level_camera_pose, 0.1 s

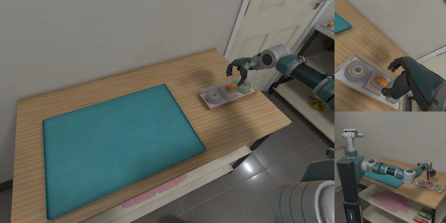R 336 557 616, 1 100 3, -42 -2 91, 58, tips 15 9 124, 24 83 126, 6 82 125, -10 40 62, -21 39 56. Base. Camera 1493, 2 80 60, 100 -3 0
R584639404501600503458498591058t500500500i500500500m500500500r500500500l500500500 B500500500

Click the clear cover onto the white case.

R581626401501600502458498591089t500482500i500517500m500517500r500499503l500500501
